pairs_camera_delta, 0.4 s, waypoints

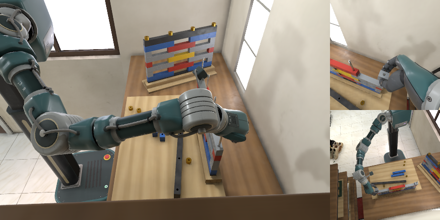R 170 52 606, 1 35 94, 100 -4 1, 17, tips 15 29 124, 23 62 125, 6 61 125, -10 43 56, -22 42 51. Base. Camera 743, -2 -72 -70

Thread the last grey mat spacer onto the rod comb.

position x=+0 y=+42 z=+40 rotation rx=-0.2 ry=+0.3 rz=+0.0 grip=-15 thumb thumb_x=+1 thumb_y=+15 thumb_z=-4 index index_x=-1 index_y=-7 index_z=-2 middle middle_x=+0 middle_y=-7 middle_z=-3 ring ring_x=+0 ring_y=-1 ring_z=+0 little little_x=+1 little_y=+0 little_z=+0 | base forward=+0 left=+0 turn_left=+0.0
